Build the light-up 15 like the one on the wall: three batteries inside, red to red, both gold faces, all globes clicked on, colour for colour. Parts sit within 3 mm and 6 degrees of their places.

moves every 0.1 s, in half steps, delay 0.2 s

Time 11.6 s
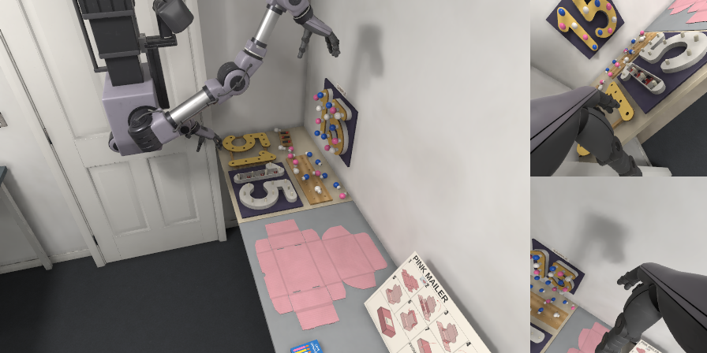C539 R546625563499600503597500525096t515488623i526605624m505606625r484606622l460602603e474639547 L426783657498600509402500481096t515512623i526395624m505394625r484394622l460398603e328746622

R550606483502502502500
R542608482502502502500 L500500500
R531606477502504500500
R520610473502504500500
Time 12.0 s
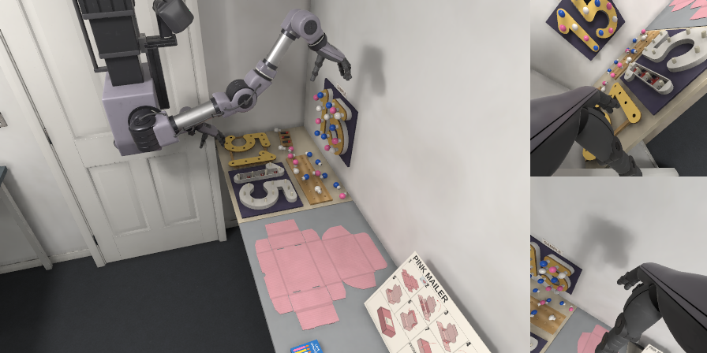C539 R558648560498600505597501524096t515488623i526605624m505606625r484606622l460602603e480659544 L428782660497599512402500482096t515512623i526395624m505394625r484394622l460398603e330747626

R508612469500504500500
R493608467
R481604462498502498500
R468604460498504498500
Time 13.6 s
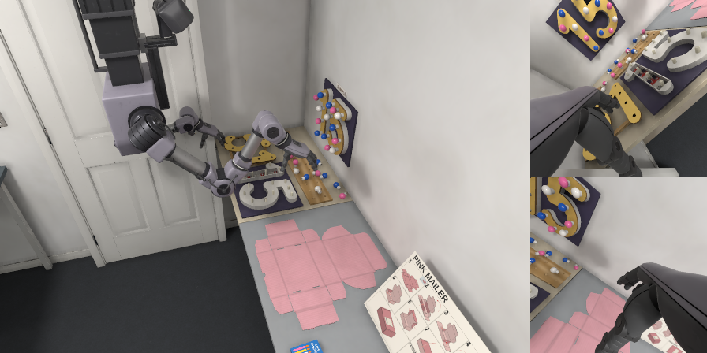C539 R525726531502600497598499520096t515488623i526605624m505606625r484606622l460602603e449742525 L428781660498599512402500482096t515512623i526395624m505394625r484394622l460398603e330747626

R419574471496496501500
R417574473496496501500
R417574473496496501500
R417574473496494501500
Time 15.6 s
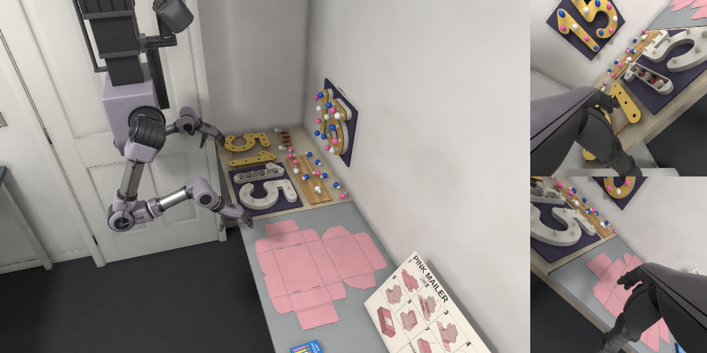C539 R466782513503599489595500532096t515488623i526605624m505606625r484606622l460602603e364747495 L428782660498599512402500482096t515512623i526395624m505394625r484394622l460398603e330747626

B518494493
B528490488
B538486484
B546483481
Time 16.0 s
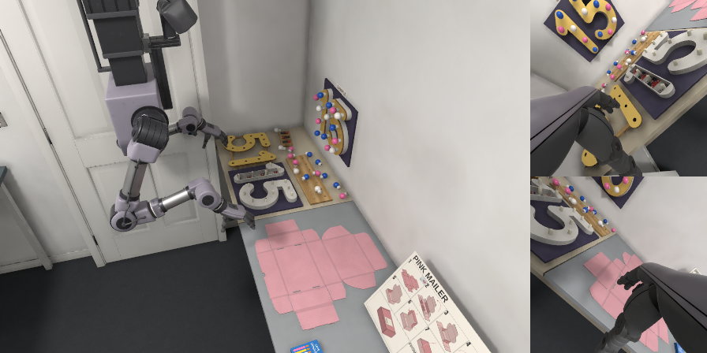C539 R470782512503599489595500531096t515488623i526605624m505606625r484606622l460602603e367747495 L434782659498599512401500484096t515512623i526395624m505394625r484394622l460398603e334747626

B553481479
B559479476
B563477473
B567475472
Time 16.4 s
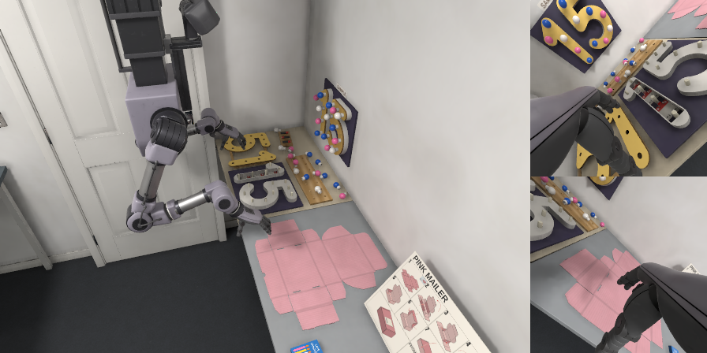C539 R490782503503599489597500525096t515488623i526605624m505606625r484606622l460602603e387747493 L464782653498599512400500490096t515512623i526395624m505394625r484394622l460398603e363747626

B568474471
B568474472
B566475472
B564476473
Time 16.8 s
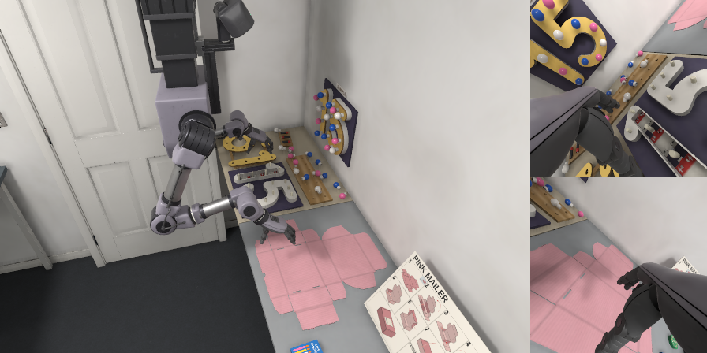C539 R514782490502599489599500517096t515488623i526605624m505606625r484606622l460602603e410747489 L500781641499599512400500498096t515512623i526395624m505394625r484394622l460398603e398747624

B560478475
B553481478
B547483481
B538486484
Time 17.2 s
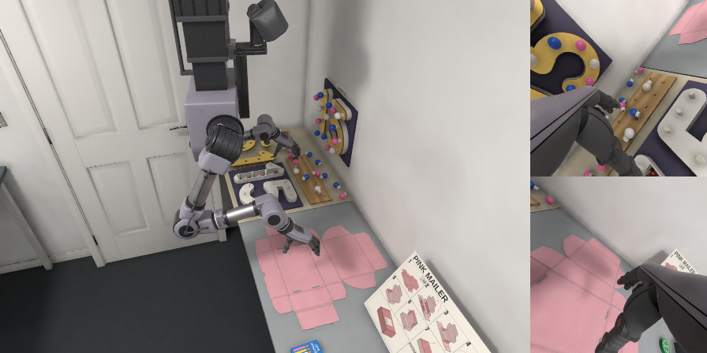C539 R534782478501599489600500510096t515488623i526605624m505606625r484606622l460602603e431747484 L531781629500599512400500505096t515512623i526395624m505394625r484394622l460398603e428747619

B530489487
B520493491
B510497496
hold
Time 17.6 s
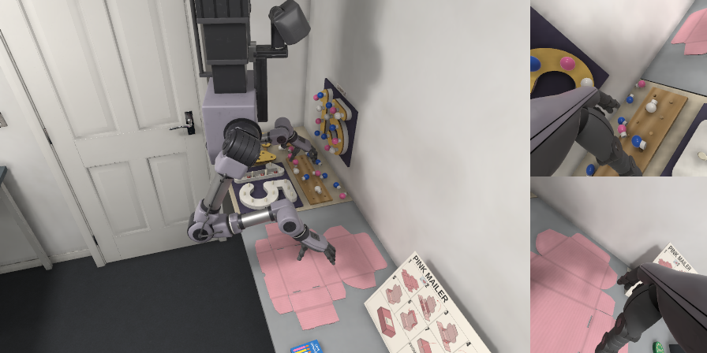C539 R545781470500599489600500506096t515488623i526605624m505606625r484606622l460602603e441747480 L547781622501599512400500509096t515512623i526395624m505394625r484394622l460398603e443747615

hold
hold
hold
hold
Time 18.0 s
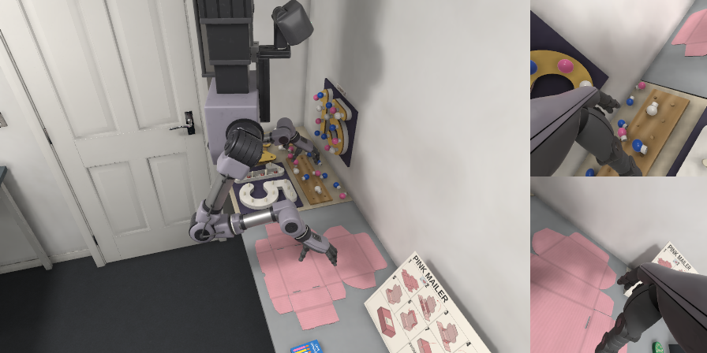C539 R545782470500599489600500506096t515488623i526605624m505606625r484606622l460602603e442747480 L547782622501599512400500509096t515512623i526395624m505394625r484394622l460398603e444747615

Lm500503500
Lm500520498r501513501l501503502
Lm500547483r503539494l505524506
Li500501500m500556459r505561468l511555493
Lm500540454r504551451l512560464
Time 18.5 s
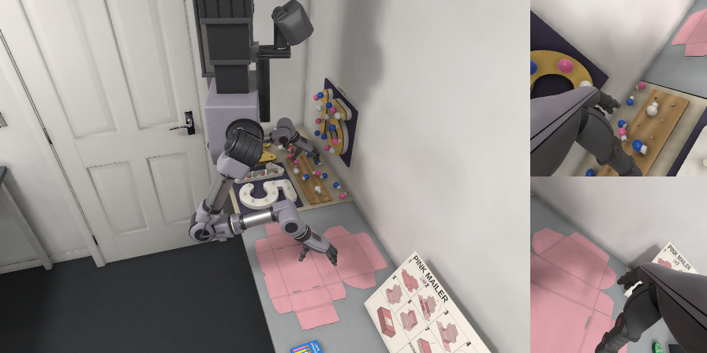C539 R545782470500599489600500506096t515488623i526605624m505606625r484606622l460602603e442747480 L548782622501599512400500509096t515512623i526395624m505407624r485401622l461400604e444747615

Lm500516467r501525452l507537452
Ll502511466
Lm500500496r500500491
Lt500499500i500502501r500500498l500499495
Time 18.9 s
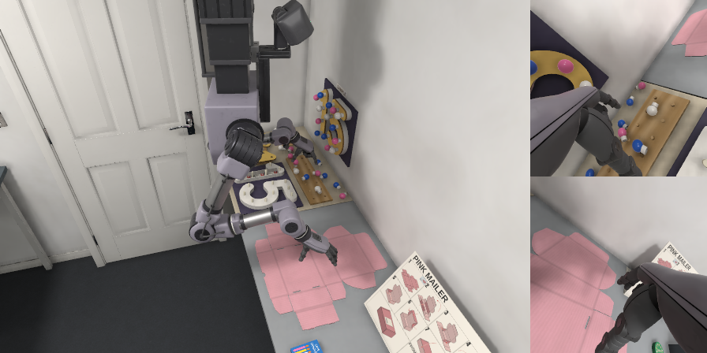C539 R545782470500599489600500506096t515488623i526605624m505606625r484606622l460602603e442747480 L548782622501599512400500509071t515512623i526396624m505456577r489460571l473464568e444747615

L495508511501496504500t500496501i499508501m500500499
L489518526499490510500t500493501i499512501l500499498
L484526547501482518500t500491501i499513500
L480530561501474522500t500490501i499510500
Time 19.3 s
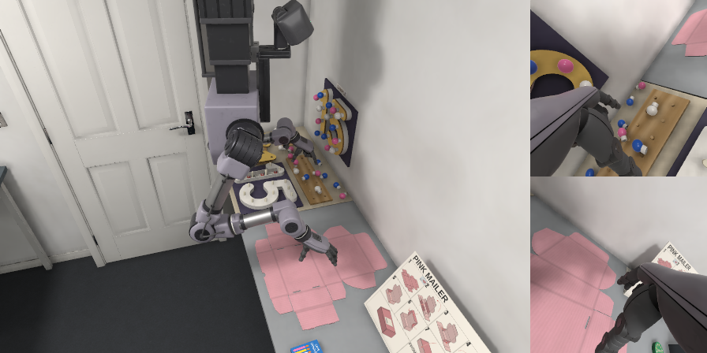C539 R545782470500599489600500506096t515488623i526605624m505606625r484606622l460602603e442747480 L547782622500599512400499509068t515511623i526398625m505456575r489460567l473463560e444747616

L480526574503468520500t500489500i499510500
L483518577504464518500t500489500i499510500
L487506579504462512500t500489500i499511500
L495498577503462508500t500489500i499511500
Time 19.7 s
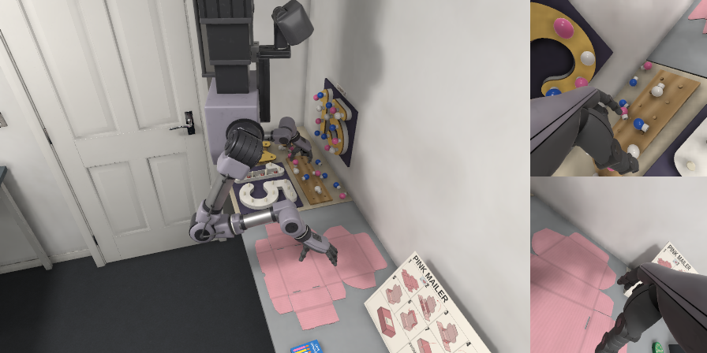C539 R545782470500599489600500506096t515488623i526605624m505606625r484606622l460602603e442747480 L543788634485598511401486492049t515499625i524414626m505456574r489460566l473462560e446743633

L498492575505462503500t500490500i499511500
L504492570504460499500t500491500i500505500
L507494566504460497500t500492500i500505500
L509496565503462495500t500492500
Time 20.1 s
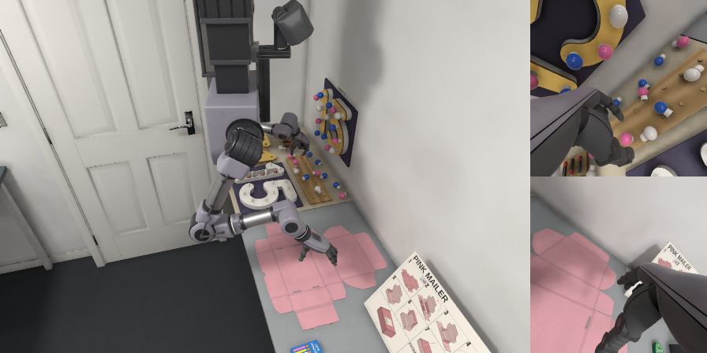C539 R545782470500599489600500506096t515488623i526605624m505606625r484606622l460602603e442747480 L542788651476597508410480462026t515484625i523429626m505456574r489460566l473462560e452729658

L509502565503462493500t500494499i499511498m500500499r500500499l500500499
L506512568503460493500t500501500i500501500m500500501l500501500
L502522570505460495500t500499500m500500501l500500501
L498528573505460495500t500499500l500500501
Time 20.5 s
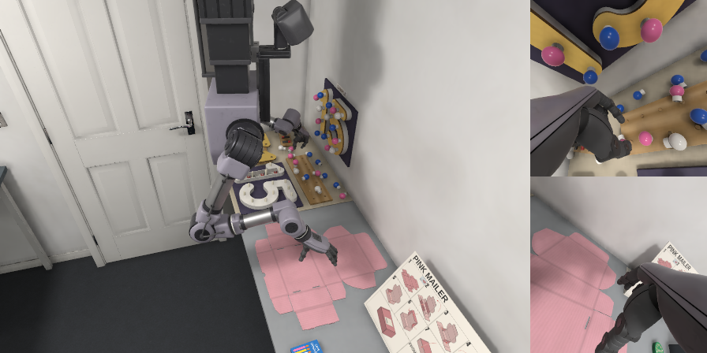C539 R545782470500599489600500506096t515488623i526605624m505606625r484606622l460602603e442747480 L544788665478597503423484439014t515476624i522436625m505456574r489460566l473462559e457719669

L491534576507462495500
L485536579507462495500m500500499r500500501
L477540582508460497500
L473540581508462497500
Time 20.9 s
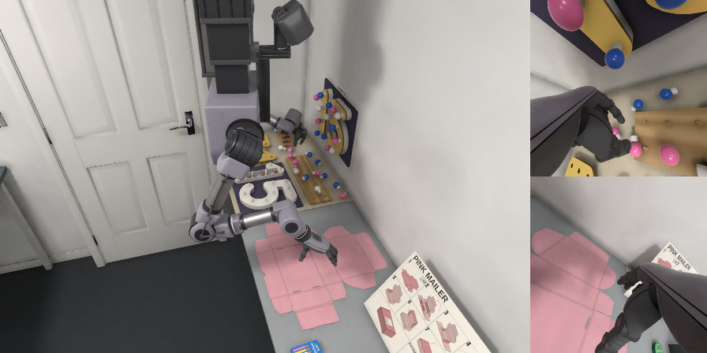C539 R545782470500599489600500506096t515488623i526605624m505606625r484606622l460602603e442747480 L543794680480598500442489419015t515475624i522433626m505456575r489460566l473463560e459719670

L467538581508462499500
L465532580508462499500
L465522582510460497500
L463514582512462496500
